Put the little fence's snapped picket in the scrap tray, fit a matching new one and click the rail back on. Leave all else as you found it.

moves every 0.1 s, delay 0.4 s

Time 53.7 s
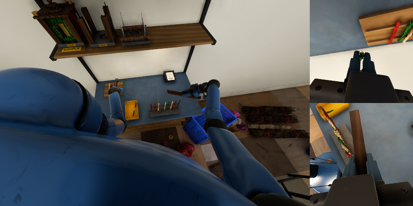C561 R561677370431571517524500597025e578625285 L423705407496571570406473522011e450648294

L543477478498524524500
L544477479498524524500
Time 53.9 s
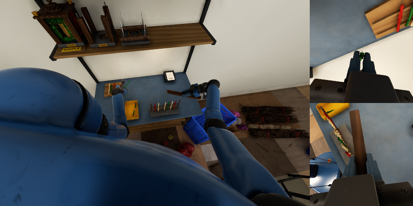C561 R561677370431571517524500597025e577625285 L432700402495571570418457538011e454651286

L544477479498525524500
L543477478498525524500
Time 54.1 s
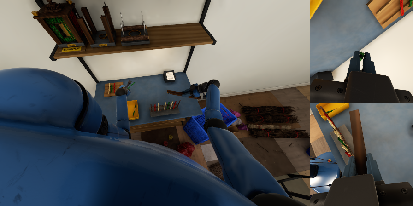C561 R561677370431571517524500597025e578625285 L442695397494571570437443552011e457652279

L544476478498524524500
L544476478497524525500
